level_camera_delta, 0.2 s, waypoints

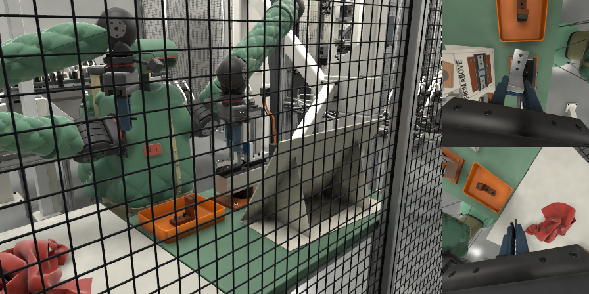R -220 180 828, 0 100 0, -4 0 -100, 4. L 29 294 1036, 0 100 -1, -44 1 90, 30. Camera 1310, -1 28 96, 100 2 0

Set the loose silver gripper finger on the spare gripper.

R499500500500500500496 L506504548501471499470
